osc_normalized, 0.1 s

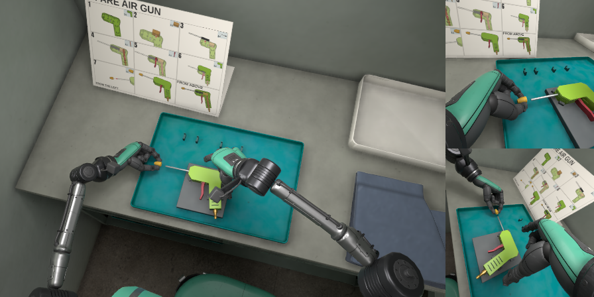R 427 186 153, -17 12 -98, 64 77 -1, 72, tips 15 -12 123, 15 105 124, 6 43 74, -10 40 66, -21 39 60. L 437 386 39, 10 -69 -72, -99 -14 0, 1, tips 16 -37 124, 16 -60 125, 7 -45 62, -10 -43 56, -22 -42 51. Camera 159 75 1087, 35 12 -93, 33 -94 0

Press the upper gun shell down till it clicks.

[0.001, 0.012, -0.042, -0.022, -0.022, 0.007, -0.30, 0.001, 0.030, 0.006, 0.000, -0.051, 0.005, 0.000, 0.000, 0.000, 0.000, 0.000, 0.000, 0.000, 0.000, 0.000, 0.000, 0.000, 0.000, 0.000, 0.000, 0.000, 1.00, 0.000, 0.000, 0.000, 0.000, 0.000, 0.000, 0.000, 0.000, 0.000, 0.000, 0.000, 0.000, 0.000, 0.000, 0.000]
